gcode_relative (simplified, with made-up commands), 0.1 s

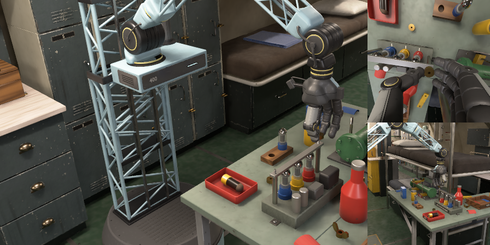R 854 41 182, 0 0 -100, -13 99 0, 23, tips 0 -23 175, 30 20 177, 0 23 178, -30 21 177. Camera 1500 -961 826, -70 55 -45, 65 76 -9

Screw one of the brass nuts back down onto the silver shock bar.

G91 G1 X-0.6 Y0.1 Z-1.4 A0.0 B-0.1 C6.5 S7.5
